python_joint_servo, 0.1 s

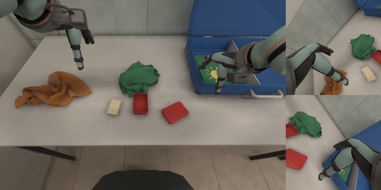R joints 74 87 -44 139 98 -90 88, 444 -208 199, 0 0 -100, 97 22 0, 81, tips 13 -10 103, 18 89 104, 3 90 105. L joints 119 76 -73 130 116 -103 114, 452 145 290, 0 0 -100, -100 0 0, 81, tips 13 10 103, 18 -89 104, 3 -90 105. Torso joints 174. Base. Head 0 44. Camera 185 -1 496, 55 0 -83, 0 -100 0
right.servo_j([1.294, 1.513, -0.770, 2.418, 1.719, -1.564, 1.538])
right.gripper.move(0.081)
right.move_thumb(0.013, -0.010, 0.103)
right.move_index(0.018, 0.089, 0.104)
right.move_middle(0.003, 0.090, 0.105)
left.servo_j([2.072, 1.323, -1.275, 2.263, 2.028, -1.799, 1.994])
left.gripper.move(0.081)
left.move_thumb(0.013, 0.010, 0.103)
left.move_index(0.018, -0.089, 0.104)
left.move_middle(0.003, -0.090, 0.105)
torso.move(0.174)
base.move(0.000, 0.000, 0.000)
head.move(-0.002, 0.769)

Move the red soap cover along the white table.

right.servo_j([1.216, 1.431, -0.815, 2.457, 1.566, -1.533, 1.543])
